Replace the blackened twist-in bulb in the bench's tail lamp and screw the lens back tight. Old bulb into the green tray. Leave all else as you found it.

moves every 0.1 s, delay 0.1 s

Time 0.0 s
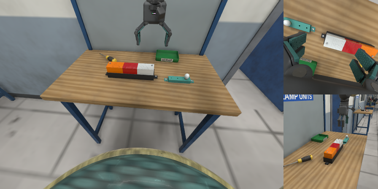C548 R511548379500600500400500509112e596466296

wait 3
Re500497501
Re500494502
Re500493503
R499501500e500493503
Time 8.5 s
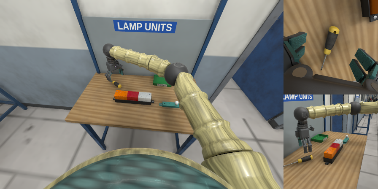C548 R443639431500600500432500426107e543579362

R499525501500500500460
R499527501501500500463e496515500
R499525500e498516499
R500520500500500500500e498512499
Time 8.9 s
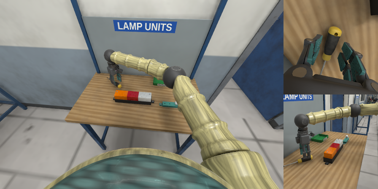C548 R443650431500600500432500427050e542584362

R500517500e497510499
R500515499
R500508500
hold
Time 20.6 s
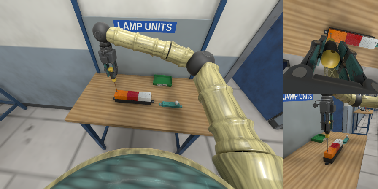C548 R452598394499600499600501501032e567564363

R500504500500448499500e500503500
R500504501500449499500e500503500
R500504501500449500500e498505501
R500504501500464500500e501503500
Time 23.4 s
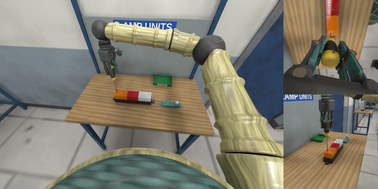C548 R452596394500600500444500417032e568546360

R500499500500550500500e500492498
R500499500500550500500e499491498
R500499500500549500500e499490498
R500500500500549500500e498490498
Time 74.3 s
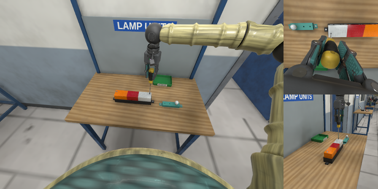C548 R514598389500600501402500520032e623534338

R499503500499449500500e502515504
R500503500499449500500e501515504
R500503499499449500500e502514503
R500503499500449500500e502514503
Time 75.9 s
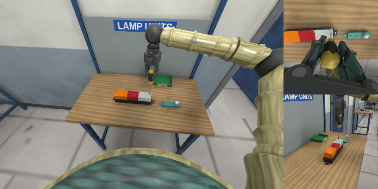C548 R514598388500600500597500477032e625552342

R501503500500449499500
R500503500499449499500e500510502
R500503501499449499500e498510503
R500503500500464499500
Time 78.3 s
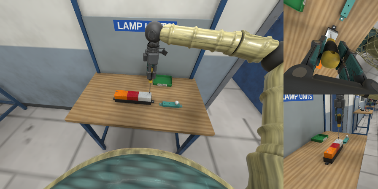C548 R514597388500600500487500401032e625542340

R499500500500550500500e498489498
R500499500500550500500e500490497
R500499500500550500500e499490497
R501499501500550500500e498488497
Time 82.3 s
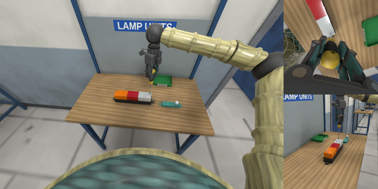C548 R514598388500600500571500570032e625555342

R500493500
R497483501499502500500e495493502
R485480505498512499500e482489509
R471486510496524497500e468482515
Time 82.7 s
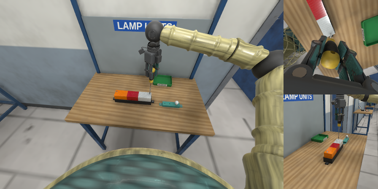C548 R513594388500600499574501567032e621552344

R458494514494534496500e455469517
R451501517494540497500e450474518
R450503517494543498500e451488518
R450504517493543500500e454498517
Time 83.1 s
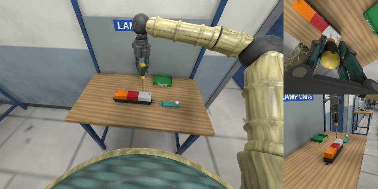C548 R495592395502599488598500520032e601543352

R450505518493543502500e459502514
R449505518493543503500e462505512
R449505518494543504500e468506509
R449505518494543505500e471504507
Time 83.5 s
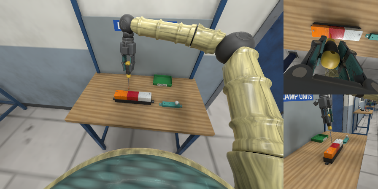C548 R472594402490597479590500456032e583544357

R449505518495543507500e476506506
R452508518496542508500e483509505
R466521517495535511500
R484534515495525514500
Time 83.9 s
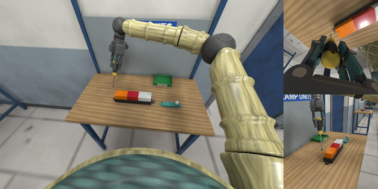C548 R451598410469594483546500411032e574548360

R504543512495513516500e529545502
R517547508496504516500e536553499
R521548505496501514500
R521545505497500511507
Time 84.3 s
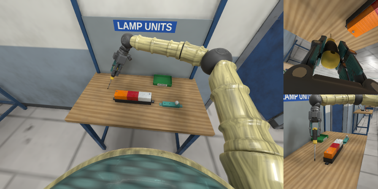C548 R452616414447583483530500405032e587568359

R521536506500500501500
R521529506503500491500e504503500
R520524505505500485500e495491502
R518525505505500482500e490482502
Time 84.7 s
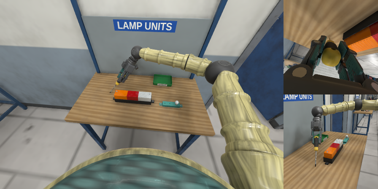C548 R462632417448584484530501405033e591573359

R517524505506500481500e484477504
R515525504506500481500e482482504
R513522504505500482500
R511523503505500484500
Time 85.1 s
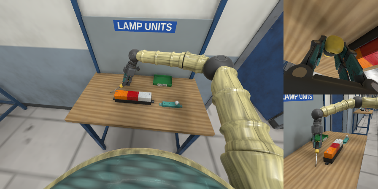C548 R469643419472596491530500405033e584566360

R509521503504500486500
R508520503504500487500
R506519502504500487500e479495503
R505517501504500489500e481497503
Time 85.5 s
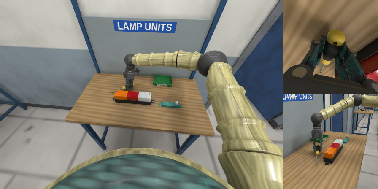C548 R473652421491600497530500405033e576562361

R502510500502500493500e488497501
Re496499500
R500499500
hold
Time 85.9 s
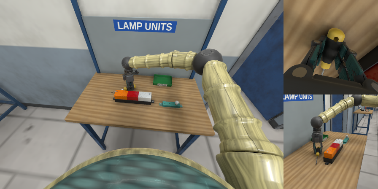C548 R474656421500600500530500405032e573562362

hold
hold
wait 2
R499500499
hold
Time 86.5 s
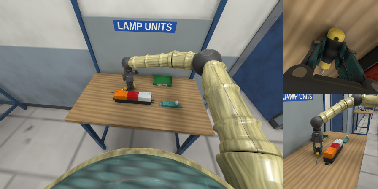C548 R474656421500600500530500405032e573562362

hold
hold
R500500500500500500523
hold
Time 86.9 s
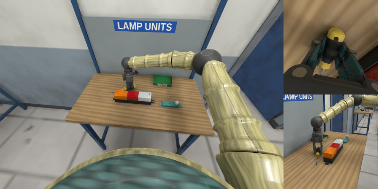C548 R473656421500600500530500405036e573562362

hold
hold
R500494500500500500529
R500485500
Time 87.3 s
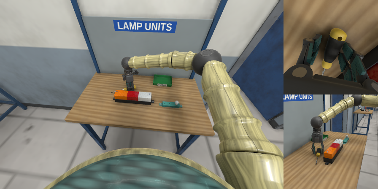C548 R473655421500600500530500405067e573561362

R500472499e504486498
R500460498e504479497
R502456492500503500500e508473495
R505459480500508500500e515471493
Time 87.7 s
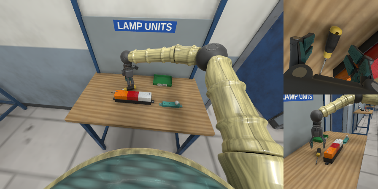C548 R474639419500600500529500404084e576552360

R509470467500512500500e523474491
R512485457500514500500e527479490
R513497453499516500500e526483490
R513501452499517500500e524485490
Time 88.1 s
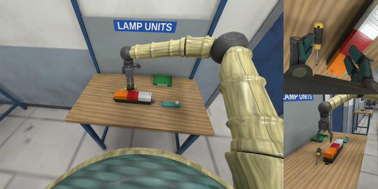C548 R479631402499600501508501400084e586542356

R511506459499515500500e518491493
R508514471499510500500e510499497
R504521484499506500500e503507501
R501524493e500512503
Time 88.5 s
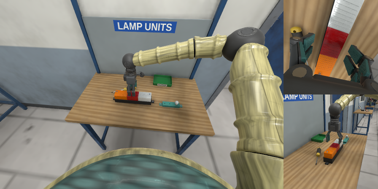C548 R482636389500600501491501400084e592540354

R500523498e498513504
R501521499e496512504
R500515499e496508503
hold
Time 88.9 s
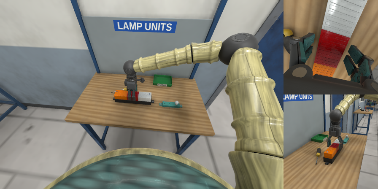C548 R483645388500600500491500400084e591544355

R500501500500500500500
hold
hold
hold
R499500501500500500482
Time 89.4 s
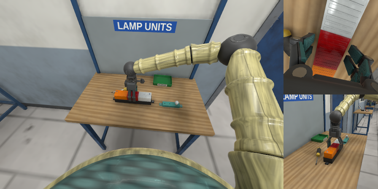C548 R483646388500600500491500400084e591545355

R499500501500500500470
hold
R500500500
hold
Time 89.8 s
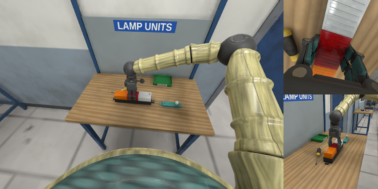C548 R483646389500600500491500400058e591545356

hold
R500498500
R500496500
R500495500
R500495500
R500496500
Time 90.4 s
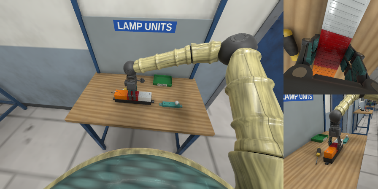C548 R483644389500600500491500400058e591544355

R499496500
R499496499
hold
R500498500
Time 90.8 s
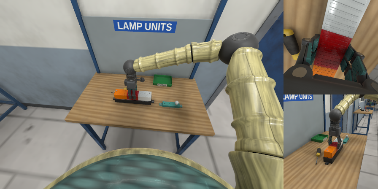C548 R483643389500600500491500400058e591543355

hold
hold
hold
R500491499
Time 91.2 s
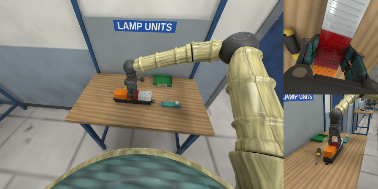C548 R483643389500600500491500400058e591543355

R500482499e501494498
R499476499e502491497
R499477497e502488496
R498482487e503489496
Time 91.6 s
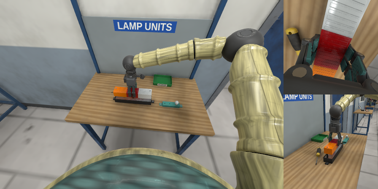C548 R482634388500600500491500400058e592539353

R497488476e503490496
R497493467e502490496
R496497461e502490496
R496501460e499494498
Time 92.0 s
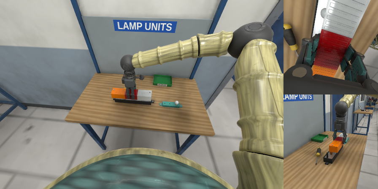C548 R481630375500600501491501400058e594534352

R496503461e499495499
R497510469e497500501
R498518479e495507503
R498525489499500500500e496512505
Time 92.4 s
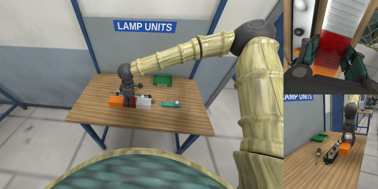C548 R480635361500600501491501400058e593534352

R499527496e495515506
R500528499e496515506
R500527500e494516506
R500522500e495514505
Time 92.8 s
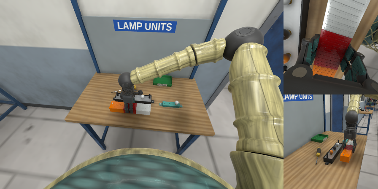C548 R480647360500600500491500400058e590541355

R500518500
R500511500
R500506500500500500525
R500503500
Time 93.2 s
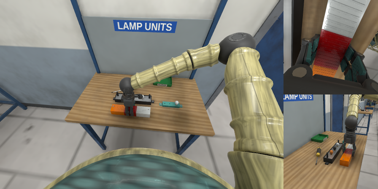C548 R480654360500600500491500400058e589544356

hold
hold
hold
hold
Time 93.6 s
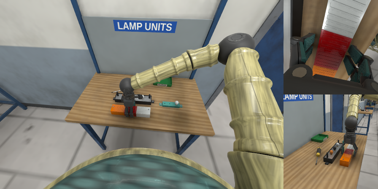C548 R480654360500600500491500400084e589544356

R500489500
R500477500e504486495
R500465502500504500500e507482493
R500460505500510500486e507479492
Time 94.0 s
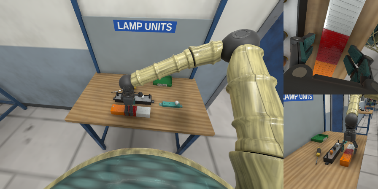C548 R480644361500600500489500401084e591539354

R501469513500522500500e504481493
R502482521500535500500e501485495
R502493526500541500500e498491498
R502498527500543500500e497493499
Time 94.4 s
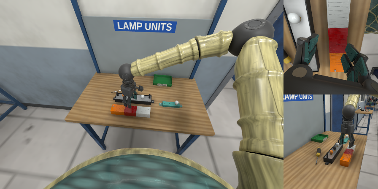C548 R481635369500600500445500417070e592532352

R503500526500543500500e494496500
R503499526500542500500e495494499
R503499526501543500500e493492499
R502500526501542500500e493493500
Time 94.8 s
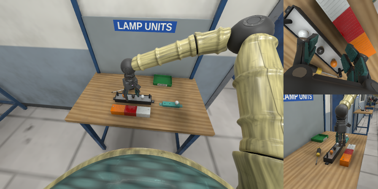C548 R482635381500600500405500468070e589529351

R502500523500538500500e493495500
R502500519500532500500e494496500
R501500511501519500500
hold
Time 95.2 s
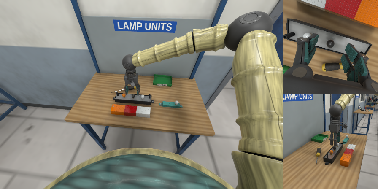C548 R483635389500600500401500514070e586528351

hold
hold
R500507499500499500471
R500514499
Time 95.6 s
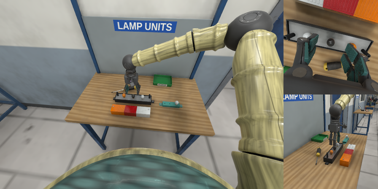C548 R483636389500600500401500514066e586528352

R500518499
R500519500e498512505
R500518500e499513505
R500515500
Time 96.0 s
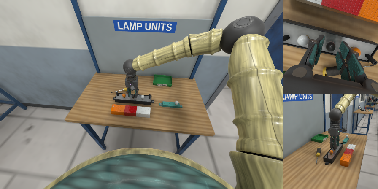C548 R483645389500600500401500514041e585533354

R499508499
R499502499
hold
R500500500500500500476
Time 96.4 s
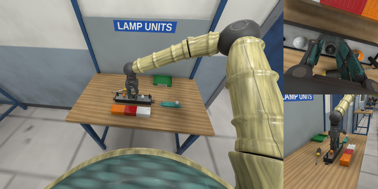C548 R483647389500600500401500514041e585534354

hold
hold
hold
hold
